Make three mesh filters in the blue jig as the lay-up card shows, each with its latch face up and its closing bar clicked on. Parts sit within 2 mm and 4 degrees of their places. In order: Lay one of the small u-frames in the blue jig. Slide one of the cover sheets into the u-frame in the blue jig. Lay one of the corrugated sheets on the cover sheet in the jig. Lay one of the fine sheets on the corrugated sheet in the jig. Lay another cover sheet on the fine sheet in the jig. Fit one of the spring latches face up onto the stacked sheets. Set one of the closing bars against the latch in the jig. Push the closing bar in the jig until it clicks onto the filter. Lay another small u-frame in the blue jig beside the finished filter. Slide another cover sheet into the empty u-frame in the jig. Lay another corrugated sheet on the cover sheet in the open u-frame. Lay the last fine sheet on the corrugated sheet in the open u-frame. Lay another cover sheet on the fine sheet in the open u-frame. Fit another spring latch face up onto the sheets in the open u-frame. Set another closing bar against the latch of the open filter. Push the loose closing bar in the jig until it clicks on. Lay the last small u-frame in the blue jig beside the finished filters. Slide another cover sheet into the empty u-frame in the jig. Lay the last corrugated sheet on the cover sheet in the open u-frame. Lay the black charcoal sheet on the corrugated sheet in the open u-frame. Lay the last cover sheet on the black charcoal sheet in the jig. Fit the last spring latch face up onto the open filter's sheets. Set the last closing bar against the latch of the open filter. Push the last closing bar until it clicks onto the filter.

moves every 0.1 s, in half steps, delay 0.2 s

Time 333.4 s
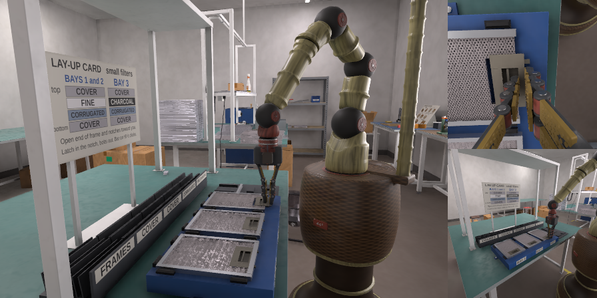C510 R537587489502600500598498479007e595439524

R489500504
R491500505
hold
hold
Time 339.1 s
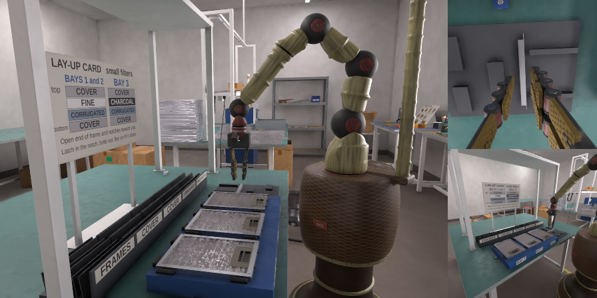C510 R516583550500600500402500521025e589439544

R501512506
R503528510500500500497
R504542513
R503544510
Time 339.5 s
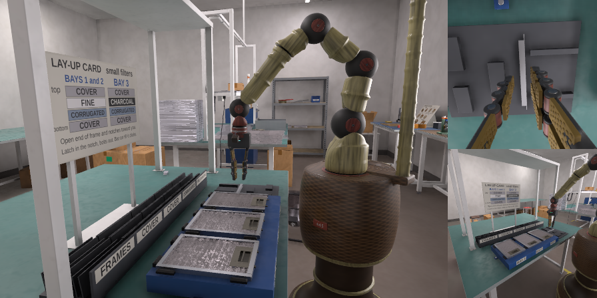C510 R516585551500600500402500521025e587440544

R501540506
R502530502
R504516501
hold
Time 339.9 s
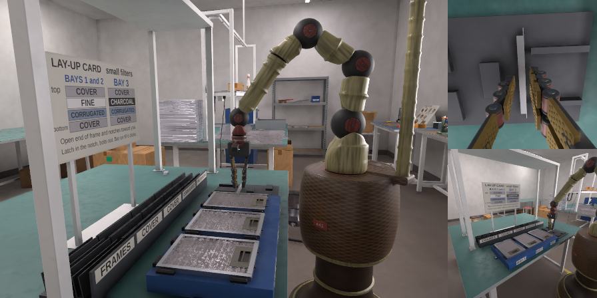C510 R516596553500600500402500521022e581444546

hold
R502496498500500500484
hold
R502496500
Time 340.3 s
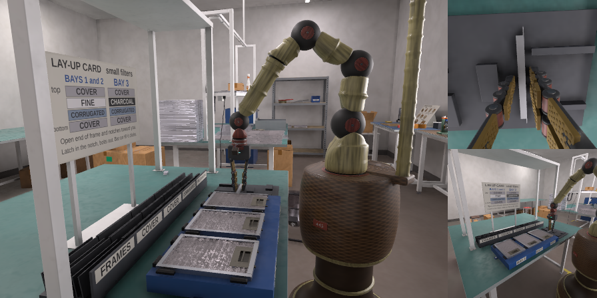C510 R516596553500600500402500521022e581444546

hold
hold
hold
hold
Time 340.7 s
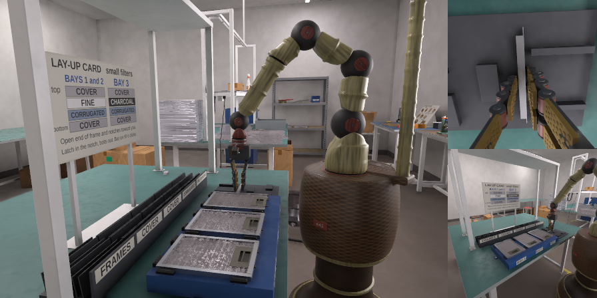C510 R516596553500600500402500521010e581444546

hold
hold
R502496500500500500504
hold
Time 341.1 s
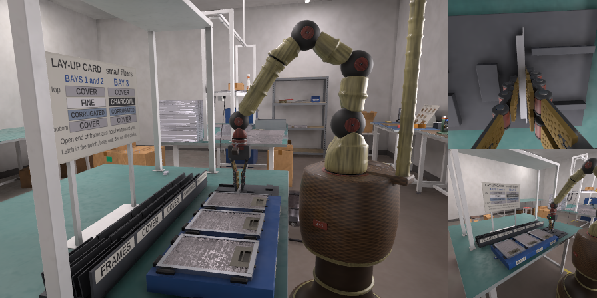C510 R516596553500600500402500521009e581444546

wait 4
R502480498
R502460498
R502434498500498502500
R505422497500494500500
R508432487500480500500
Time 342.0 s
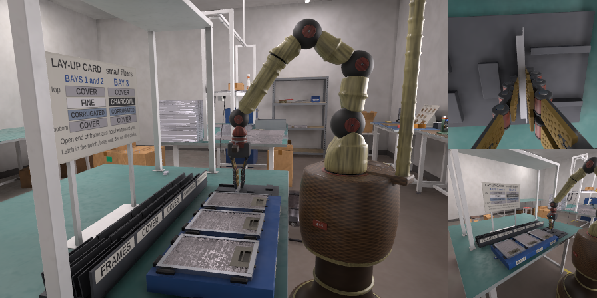C510 R516589553500600500402500520009e586441545

R514460474500462498500
R518482462500448498500
R519492454500436500500
R526498449498426500500
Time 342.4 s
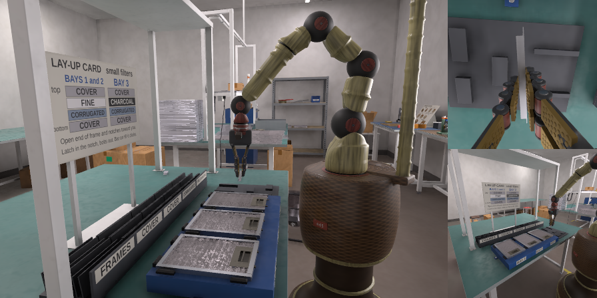C510 R518580549500600500400500501009e593436543

R528498444498420500500
R529496442498416500500
R529498440500414500500
R527498441498414500500
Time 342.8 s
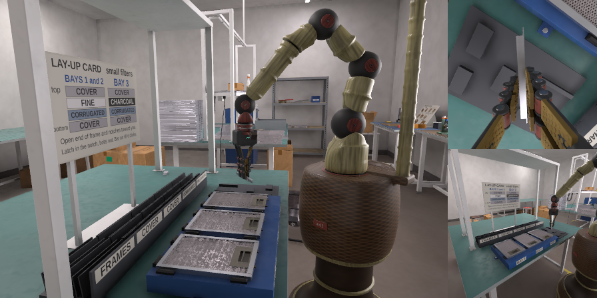C510 R523579538500600500414500449009e597435539

R527498443498414500500
R524498447498414500500
R523498451500412500500
R523496455498412500500
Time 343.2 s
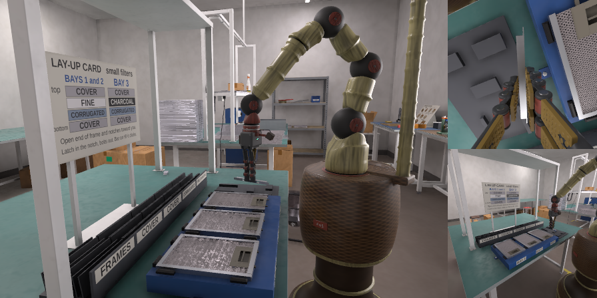C510 R528579525500600500461500408009e600435536

R520496458498414500500
R517496464500414500500
R517498466500412500500
R517498466500414498500
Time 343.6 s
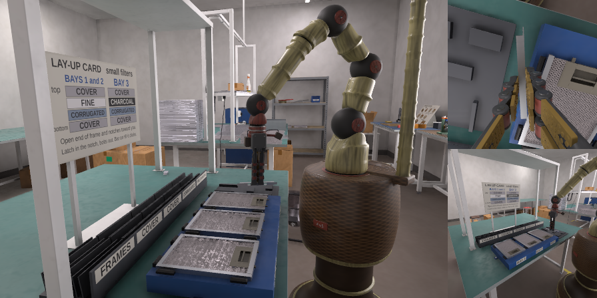C510 R532579515500600500532500405009e602434534

R517498466500416498500
R515498468498422500500
R512498471498430500500
R515500468500440500500
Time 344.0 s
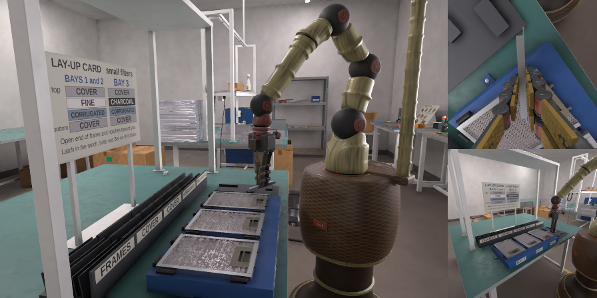C510 R535579508501600501577500436009e603434533

R520506460500450500500
R526514447498466500500
R529518440498480500500
R524516449498490500500
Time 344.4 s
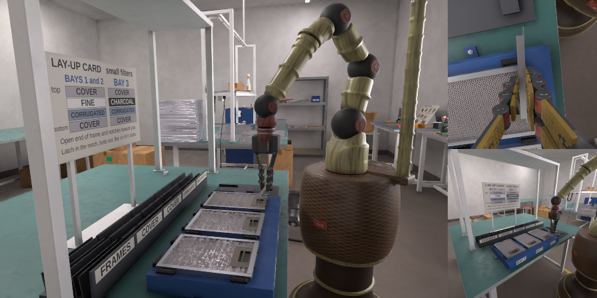C510 R539581498501600501597500474009e602434530

R517512464
R509506483
hold
R500496502
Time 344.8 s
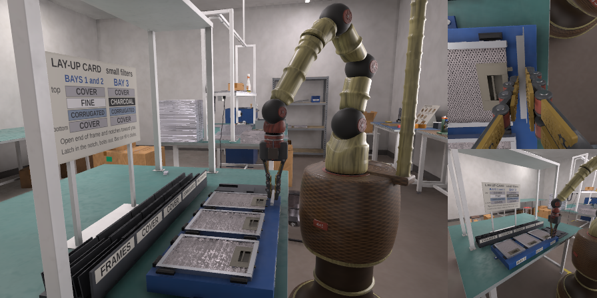C510 R543584490501600501598500479009e601436526

hold
hold
hold
R500498502
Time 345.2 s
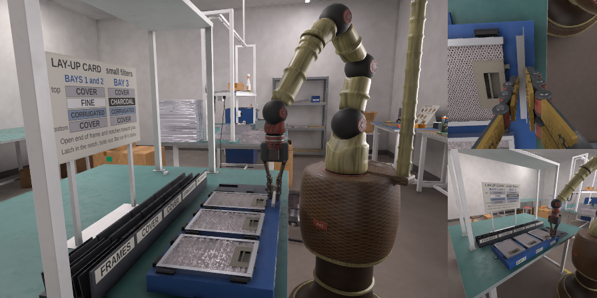C510 R543584490501600500598499478009e601436526

R499498504
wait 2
R500496502
hold
R499500496
R498506488502500500500
R496508485
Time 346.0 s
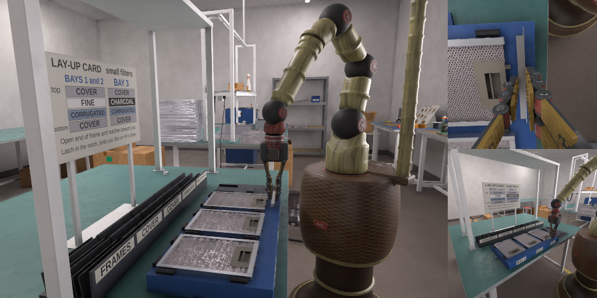C510 R542585490501600500598499478009e600436526

R497508490
R499506496
R500506500
hold
